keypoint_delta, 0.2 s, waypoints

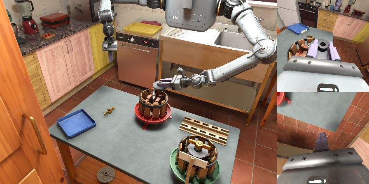R -186 629 1279, 0 100 1, -100 0 -3, 0. L 142 679 1060, -89 27 36, 37 0 93, 34. Base. Camera 1731, 0 58 82, 100 0 0

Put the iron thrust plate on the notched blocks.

R500500500 L464492459498501486520501550 B500500500
